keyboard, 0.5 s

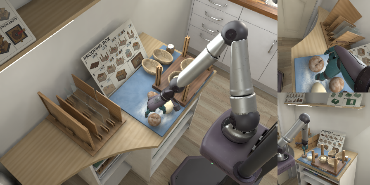R 77 1190 685, 5 100 1, -98 5 -20, 57, tips 15 -2 124, 15 95 125, 6 44 75, -10 40 66, -21 39 60. Base. Camera 1283, -1 82 57, 100 1 0

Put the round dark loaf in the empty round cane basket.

> a1 f6 s1 x1
